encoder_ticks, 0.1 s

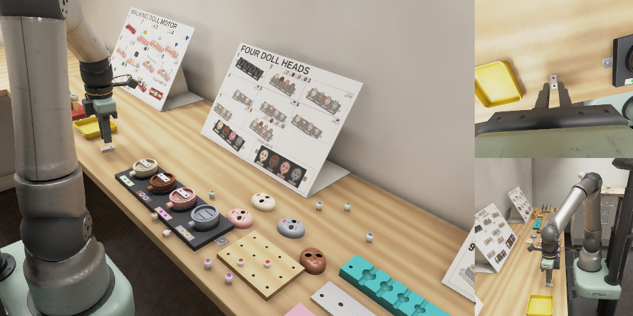R joints -49 8 3 117 -1 55 -117, 290 321 45, 0 0 -100, -17 -99 0, 17. Torso joints 325. Base. Camera -98 -594 558, 60 61 -52, 73 -68 5
1490,2142,2088,3380,2038,2671,714,17,325,0,0,2048

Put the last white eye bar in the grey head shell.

1492,2147,2088,3391,2040,2651,712,21,325,0,0,2048
